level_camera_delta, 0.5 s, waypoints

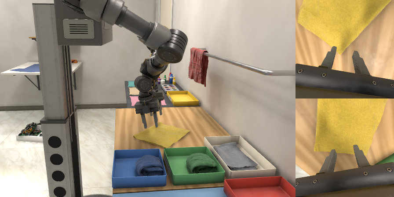R 20 458 1123, 19 98 -1, 96 -19 -18, 45. L 51 457 1294, 17 98 -7, -97 18 18, 42. Base. Camera 537, 0 28 96, 100 -1 0

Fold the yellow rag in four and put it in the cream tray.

R545498494502459507505 L486499485497460506507 B500500500
